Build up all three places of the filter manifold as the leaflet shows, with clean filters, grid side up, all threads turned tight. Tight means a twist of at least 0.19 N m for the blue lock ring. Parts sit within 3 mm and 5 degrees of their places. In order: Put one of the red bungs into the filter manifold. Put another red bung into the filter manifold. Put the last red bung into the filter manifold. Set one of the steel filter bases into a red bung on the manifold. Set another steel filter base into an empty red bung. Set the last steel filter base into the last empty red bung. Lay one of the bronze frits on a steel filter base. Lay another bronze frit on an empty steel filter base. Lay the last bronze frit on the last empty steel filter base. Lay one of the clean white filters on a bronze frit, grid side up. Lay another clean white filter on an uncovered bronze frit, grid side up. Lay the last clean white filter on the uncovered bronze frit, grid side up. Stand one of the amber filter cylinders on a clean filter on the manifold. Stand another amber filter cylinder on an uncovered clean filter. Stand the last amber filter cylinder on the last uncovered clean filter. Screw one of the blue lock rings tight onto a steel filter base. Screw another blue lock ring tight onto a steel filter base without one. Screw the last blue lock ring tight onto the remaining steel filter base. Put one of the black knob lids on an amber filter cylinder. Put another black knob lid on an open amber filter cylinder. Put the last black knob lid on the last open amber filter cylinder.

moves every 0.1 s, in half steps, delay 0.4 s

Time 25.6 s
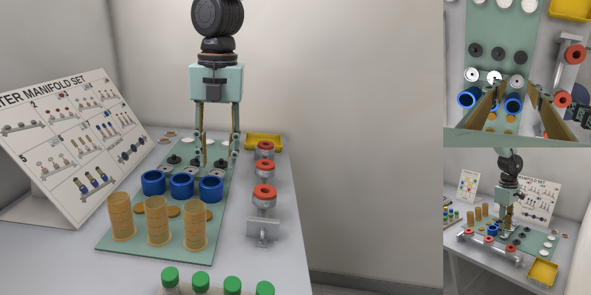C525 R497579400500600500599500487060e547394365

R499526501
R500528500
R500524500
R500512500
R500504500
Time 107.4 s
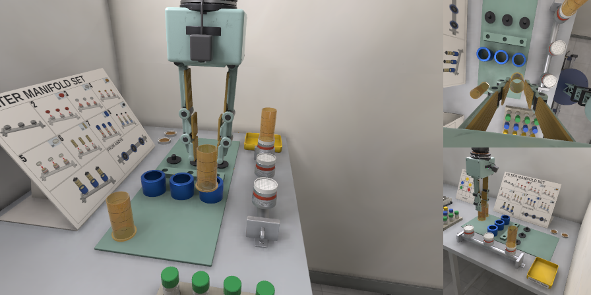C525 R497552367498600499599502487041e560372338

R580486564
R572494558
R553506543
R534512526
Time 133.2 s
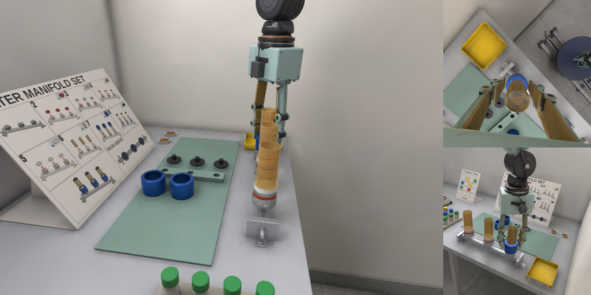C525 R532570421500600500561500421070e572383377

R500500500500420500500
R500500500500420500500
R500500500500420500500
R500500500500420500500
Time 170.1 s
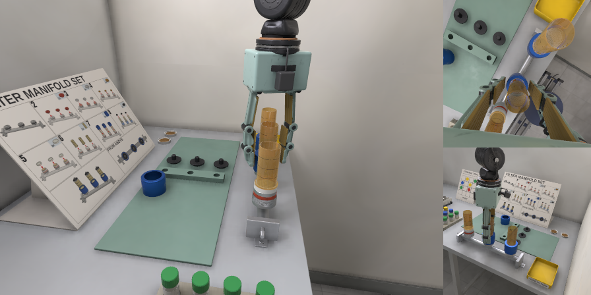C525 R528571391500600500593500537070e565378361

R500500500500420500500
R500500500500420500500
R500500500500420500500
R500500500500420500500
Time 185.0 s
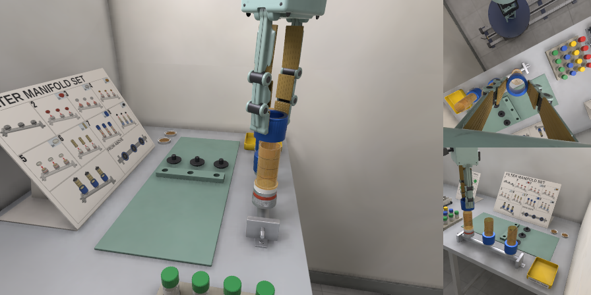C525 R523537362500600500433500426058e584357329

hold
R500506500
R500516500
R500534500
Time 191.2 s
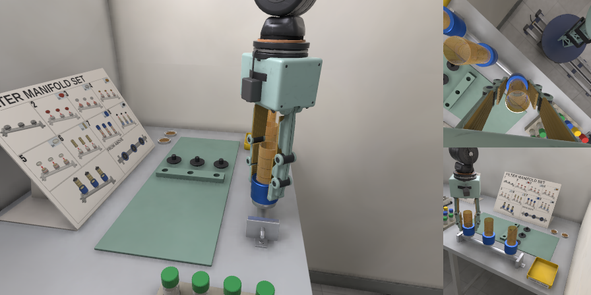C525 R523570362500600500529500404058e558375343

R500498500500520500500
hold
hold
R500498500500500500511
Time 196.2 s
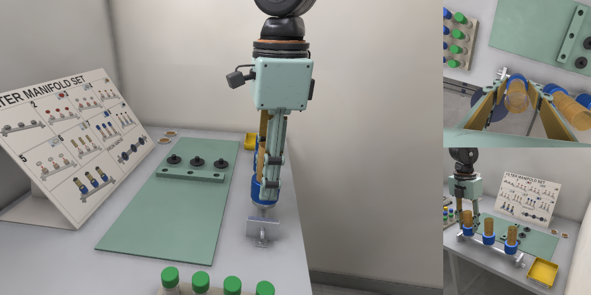C525 R523570362500600500509500600058e558375343

R500500500500582500500
R500500500500582500500
R500500500500582500500
R500500500500582500500
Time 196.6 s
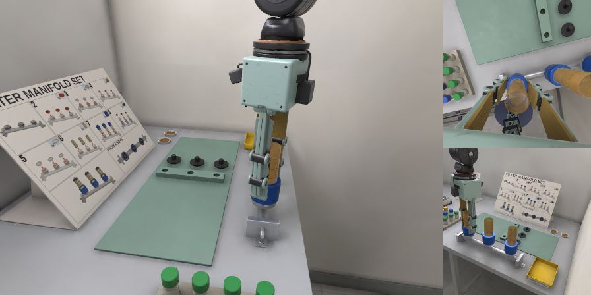C525 R523571362500600500563500577058e558375343

R500500500500582500500
R500500500500582500500
R500500500500582500500
R500500500500582500500
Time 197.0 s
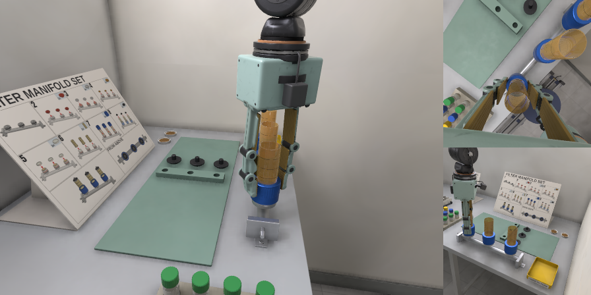C525 R523571362500600500596500526058e558375343

R500500500500582500500
R500500500500582500500
R500500500500582500500
R500498500500582500500
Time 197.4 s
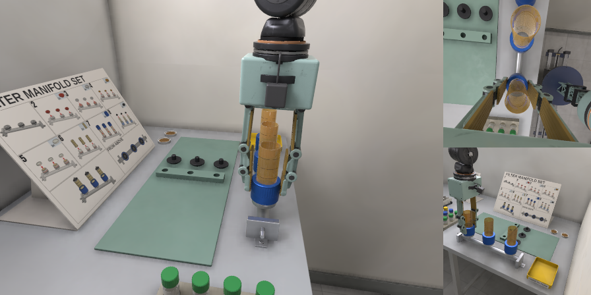C525 R523571362500600500594500466058e558375343

R500498500500582500500
R500498500500582500500
R500498500500582500500
R500498500500580500500
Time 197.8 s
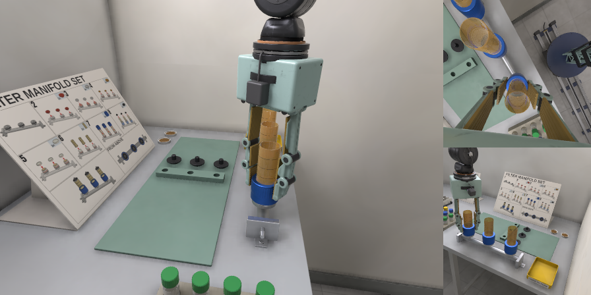C525 R523571362500600500563500422058e558375343

R500498500500568500500
R500498500500552500500
R500498500500530500500
hold
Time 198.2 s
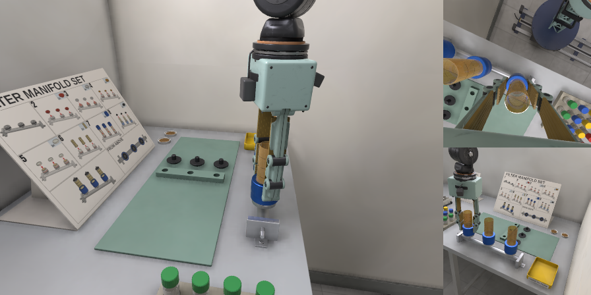C525 R523571362500600500506500400058e558375343

hold
hold
hold
hold
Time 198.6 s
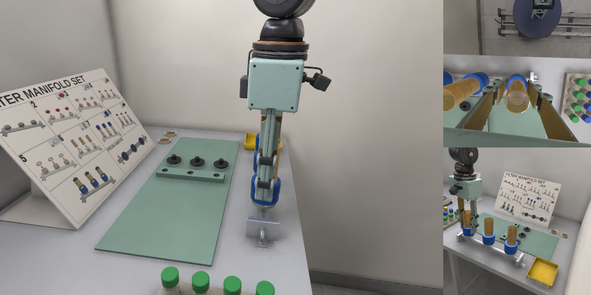C525 R523571362500600500474500403058e558375343

R500496500
hold
hold
R500496500500500500512
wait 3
R500500500
hold
R500500500500494500500
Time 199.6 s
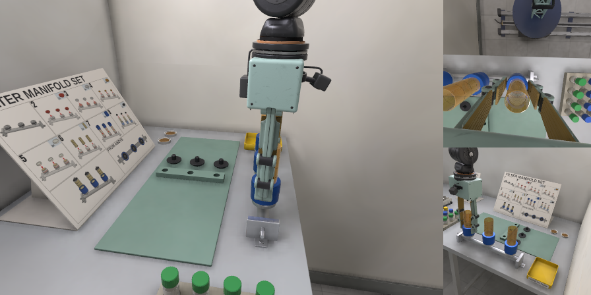C525 R523570362500600500474500403070e558375343

R500502500500480500500
R500504500500462500500
R500502500500440500500
R500500500500424500500
R500500500500420500500
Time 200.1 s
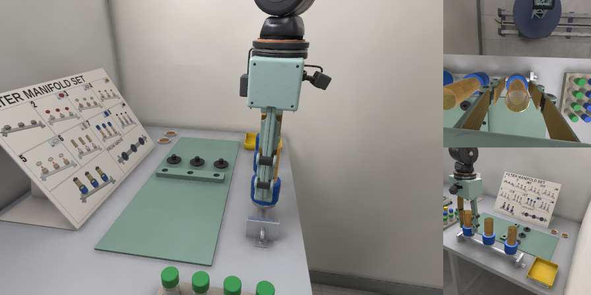C525 R523570362500600500477500403070e558375343

R500500500500420500500
R500500500500420500500
R500500500500418500500
R500500500500418500500
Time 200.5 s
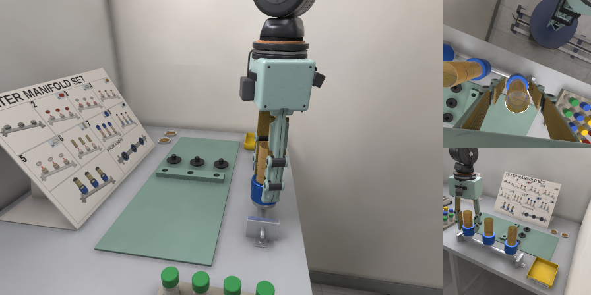C525 R523571362500600500524500403070e558375343

R500500500500420500500
R500500500500420500500
R500500500500420500500
R500500500500420500500
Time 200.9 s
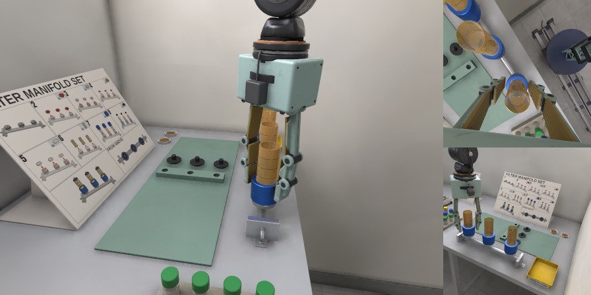C525 R523571362500600500575500434070e558375343

R500500500500420500500
R500500500500418500500
R500500500500420500500
R500500500500420500500
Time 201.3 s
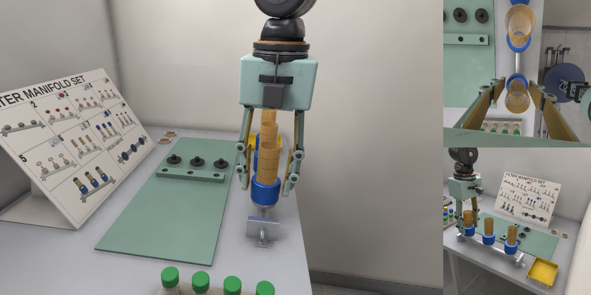C525 R523571362500600500599500489070e558375343

R499500501501418499500
R500500500501420499500
R500500500500420500500
R500500500500420500500
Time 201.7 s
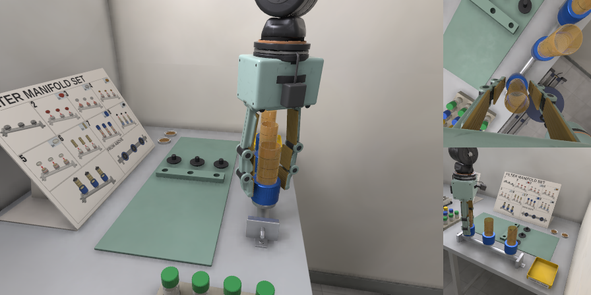C525 R523571362499600500588501548070e558375343

R500500500500420500500
R500500500500420500500
R500500500500420500500
R500500500500420500500
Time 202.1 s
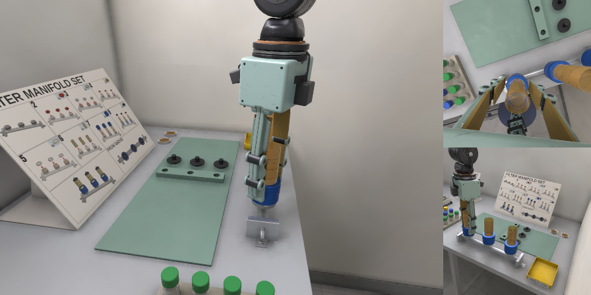C525 R523571362500600500544500590070e558375343

R500500500500426500500
R500500500500440500500
R500500500500460500500
R500500500500482500500
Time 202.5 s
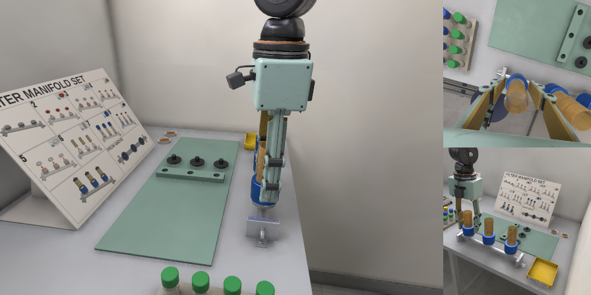C525 R523571362500600500493500600070e558375343

hold
R500500500500500500500
R500500500
hold
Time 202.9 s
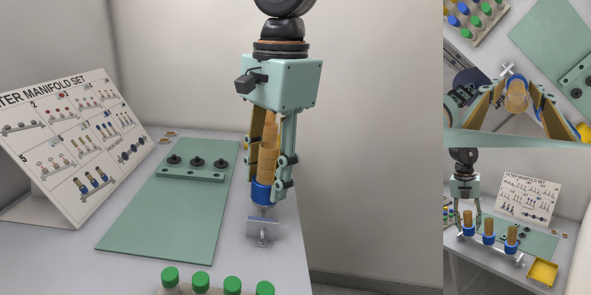C525 R523571362500600500449500586070e558375343

hold
hold
R500502500
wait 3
R500500500500500500477
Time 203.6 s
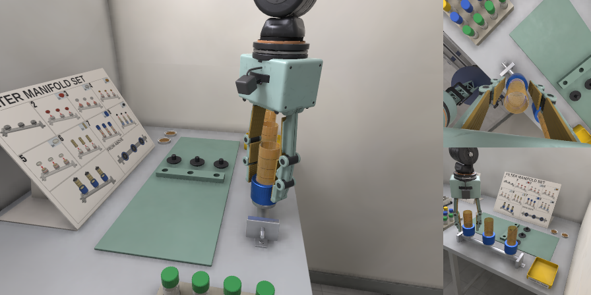C525 R523571362500600500448500585070e558375343

hold
hold
hold
hold
hold
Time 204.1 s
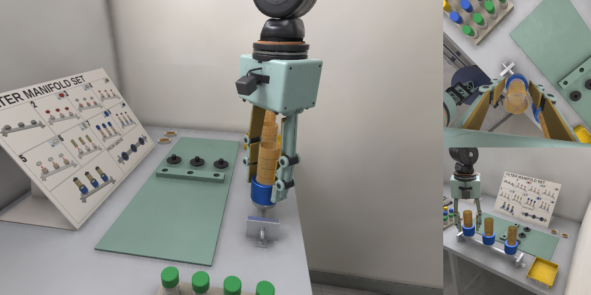C525 R523571362500600500448500585068e558375343

R500500500500508500500
R500500500500530500500
R500500500500552500500
R500500500500570500500
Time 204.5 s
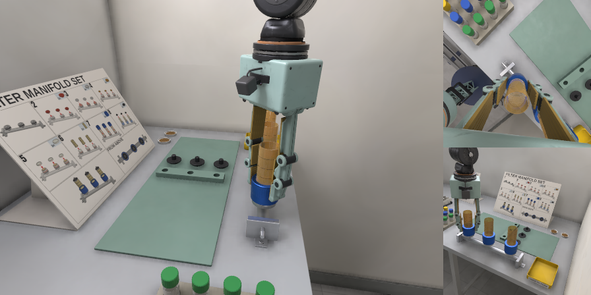C525 R523571362500600500448500585058e558375343

R500500500500578500500
R500500500500580500500
R500500500500582500500
R500500500500582500500
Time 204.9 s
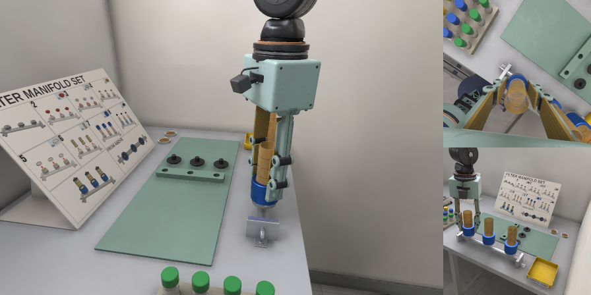C525 R523571362500600500481500598058e558375343

R500500500500582500500
R500498500500582500500
R500498500500582500500
R500498500500582500500
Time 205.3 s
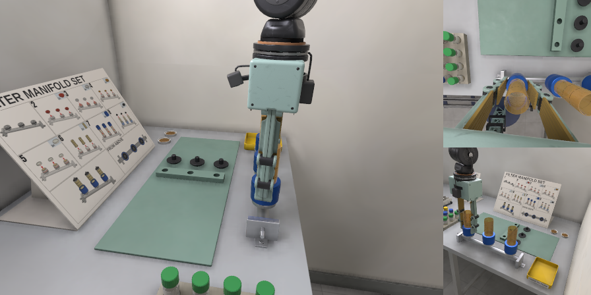C525 R523571362500600500534500594058e558375343

R500498500500582500500
R500498500500582500500
R500498500500582500500
R500498500500580500500
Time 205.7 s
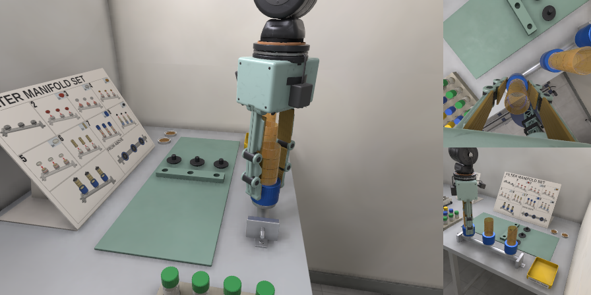C525 R523571362500600500586500551058e558375343

R500498500500580500500
R500498500500582500500
R500498500500582500500
R500498500500580500500
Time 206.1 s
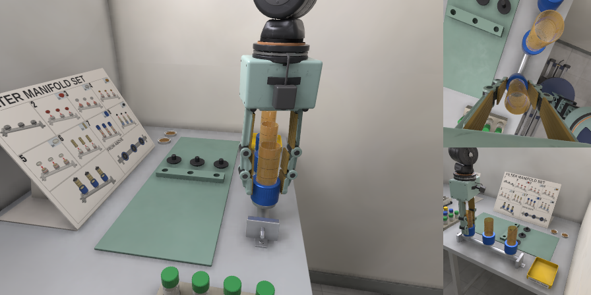C525 R523571362500600500600500492058e558375343

R500498500500574500500
R500498500500556500500
R500498500500538500500
R500498500500534500500
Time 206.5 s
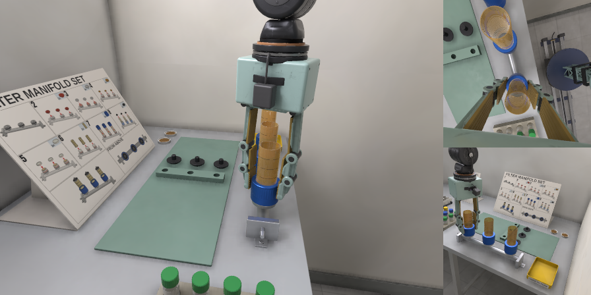C525 R523571362500600500577500436058e557375343

R500496500500534500500
R500496500500534500500
R500496500500534500500
R500496500500534500500
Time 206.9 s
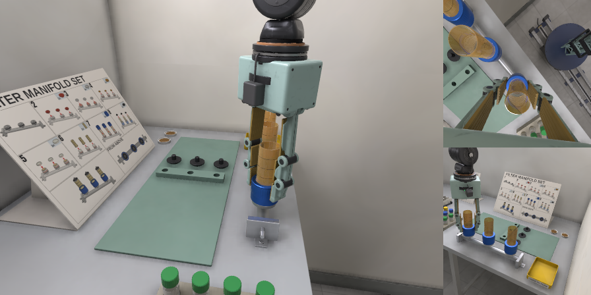C525 R523571362500600500551500414058e557375343

R500498500500530500500
R500498500
hold
hold
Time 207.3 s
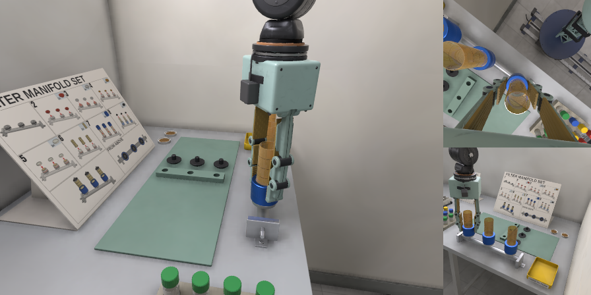C525 R523571362500600500529500404058e557375343

R500498500500502500514
hold
hold
hold
hold
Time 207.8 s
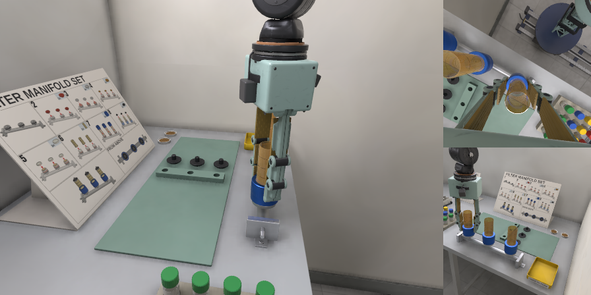C525 R523571362500600500523500403057e557375343

hold
R500498500
R500492500500498500500
R500478500500494500500
R500456500500488500500
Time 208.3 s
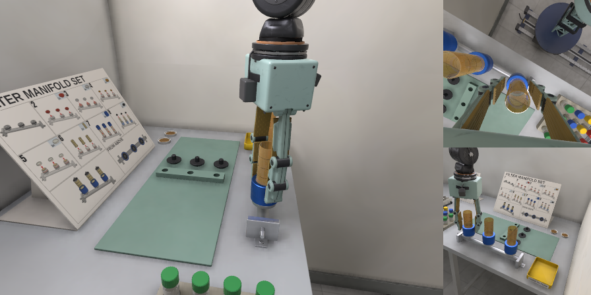C525 R523571362500600500523500403072e558375343

R500432500500480500500
R501410499500472500500
R499400504500468500500
R493402518499468499500
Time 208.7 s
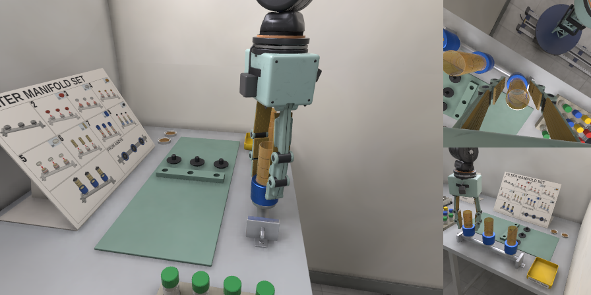C525 R523566362500600500527500404072e562372341

R484416538499468499500
R474440565499468499500
R467464589499468499500
R460488602500468497500
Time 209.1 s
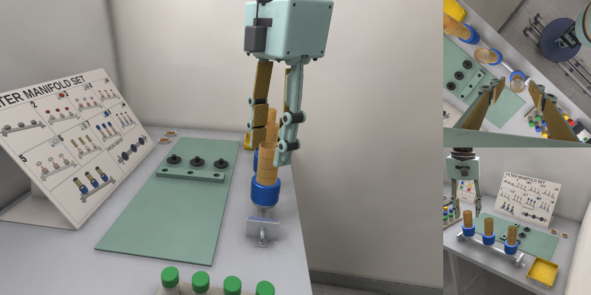C525 R522546363499600501548501412072e577361333

R458506603501468499500
R460522602503468500500
R463534599503468503500
R465546593503468503500
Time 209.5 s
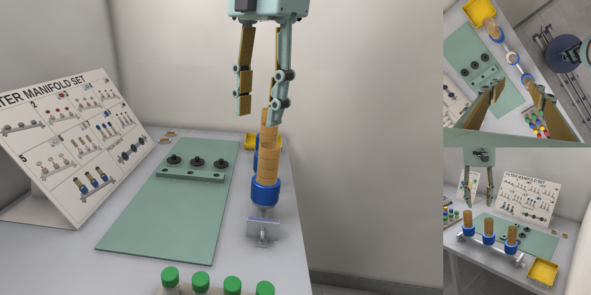C525 R516536380500600499567499426072e579361339

R467558589504466501500
R468572582504466501500
R473582569506468503500
R478592558506468503500
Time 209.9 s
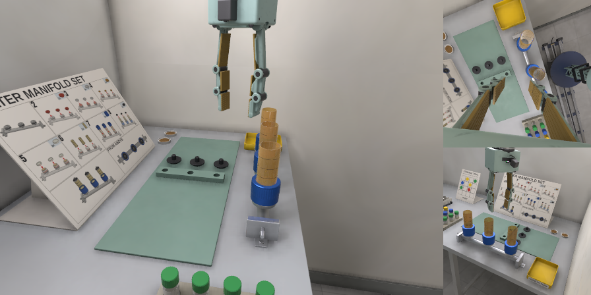C525 R508542400501600498583498445072e571371353

R484598544506468503500
R488596531504470504500
R493584518503474503500
R497564508503482503500
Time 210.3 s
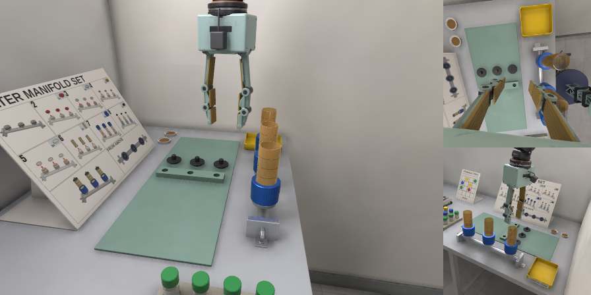C525 R502559415501600498594498467072e560385367

R499542504504490501500
R501520501
R500508500
hold
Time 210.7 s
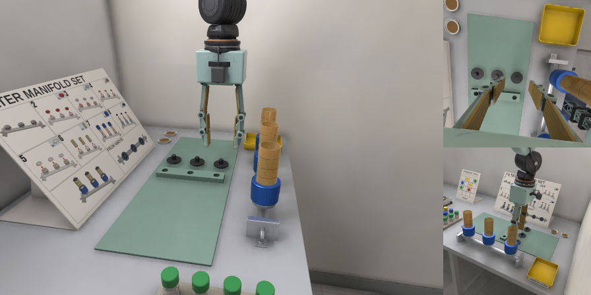C525 R499576419501600499599499485072e552396375

hold
hold
R500506500500500500462
R500514500
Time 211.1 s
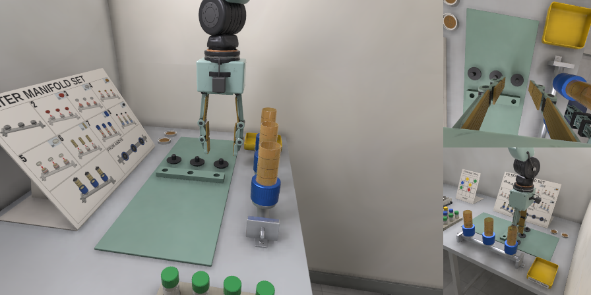C525 R500579419500600500599500487072e551398376

R500522500
R501526501
R501528501
R500526500
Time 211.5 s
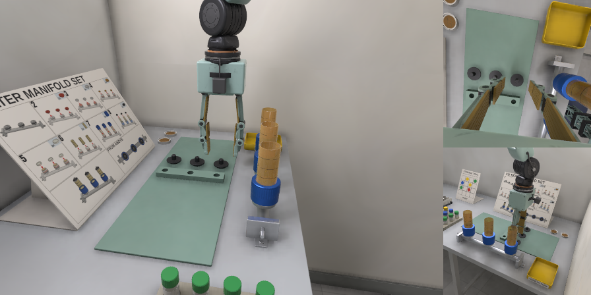C525 R500580419500600500599500487064e551398376

R500518500
R500510500
hold
hold
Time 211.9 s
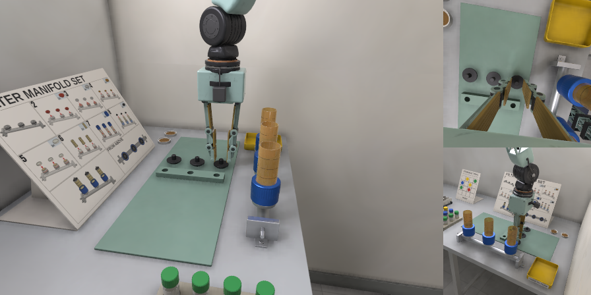C525 R500586420501600500599499487034e549402378

hold
R500500500500500500476
hold
hold
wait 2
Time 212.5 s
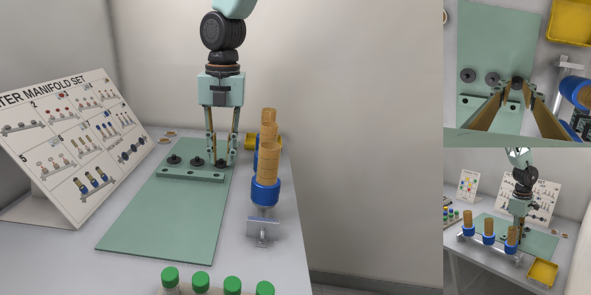C525 R500587420500600500599500487034e548403379

hold
R500498500
R500492500500500500496
R500474500
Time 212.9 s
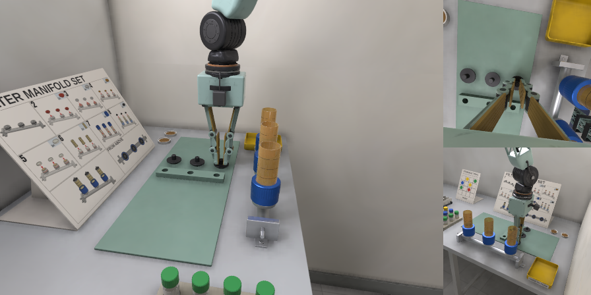C525 R500587420500600500599500487013e548403379

R501450499
R506426500
R510406501
R516398502
R524396499
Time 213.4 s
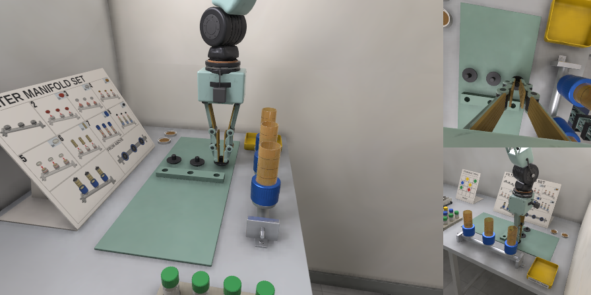C525 R500582419500600501599500487013e550399377

R534400500
R547404502
R561414502
R575426502
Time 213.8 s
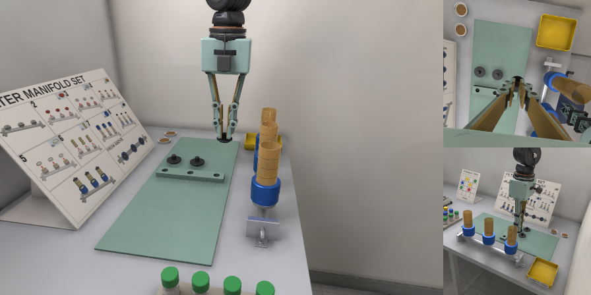C525 R503561420499600501599501487013e561385369

R583444502
R586470502
R575494502
R552510502
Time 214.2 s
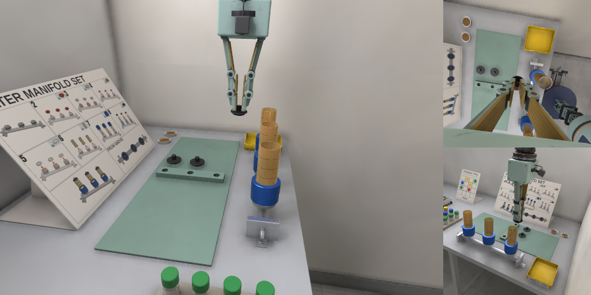C525 R516542420499600501599501487013e576372363

R527516502
R510514501
R503506500
R500502500500500500500
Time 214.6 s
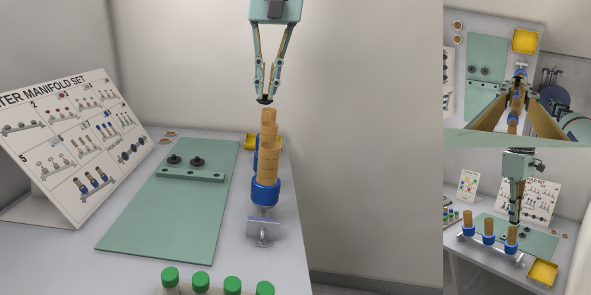C525 R531538421499600500599501487013e586367362

hold
hold
hold
R500504500
